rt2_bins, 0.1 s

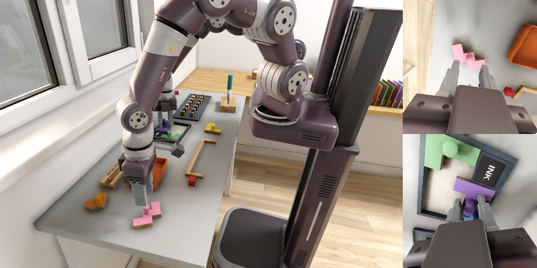R 499 33 35, 0 0 -100, 83 55 0, 30. L 331 474 82, 0 0 -100, 23 -97 0, 38. Base. Camera 53 854 518, 28 -82 -50, -94 -34 3

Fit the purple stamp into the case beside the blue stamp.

0 128 128 128 128 128 128 151 128 128 128 128 128 128 151 128 128 128
